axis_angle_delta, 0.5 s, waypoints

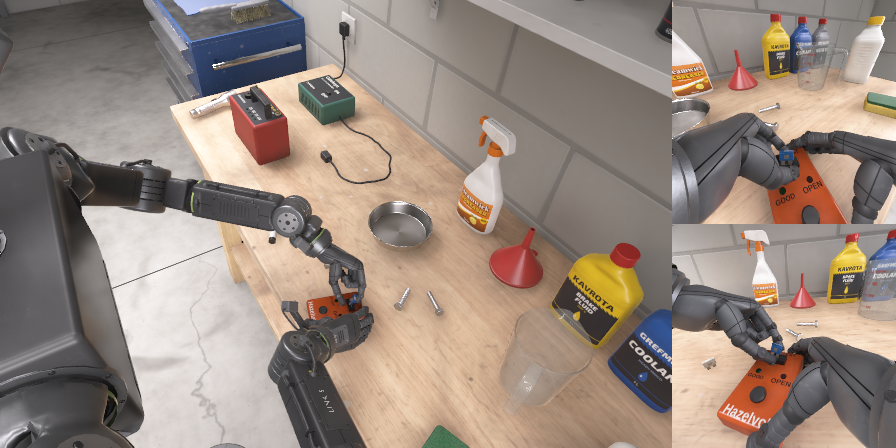R 453 62 19, 23 67 -71, 95 -30 3, 81, tips 16 -20 98, 19 98 99, 4 98 100, -10 98 98, -24 90 84. L 487 71 46, -23 -59 -77, -95 32 4, 8, tips 13 -25 104, 13 -54 106, 6 -36 58, -8 -34 52, -18 -33 49. Camera 203 -371 794, 35 61 -71, 87 -49 0

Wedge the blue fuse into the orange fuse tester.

right position: 0.0 0.0 -0.5; rotation: 0.10 0.98 -0.19 0.4; thumb: -0.8 2.6 0.7; index: -0.3 -1.8 0.5; middle: 0.0 -1.1 0.3; ring: 0.0 -1.7 0.5; little: 0.0 0.0 0.0
left position: 0.0 -0.1 0.3; rotation: 0.92 -0.39 0.04 17.3; gripper: 0.7; thumb: 0.0 0.0 0.0; index: 0.0 0.1 0.0; middle: 0.0 0.0 0.3; ring: 0.0 0.1 0.3; little: 0.0 0.0 0.0
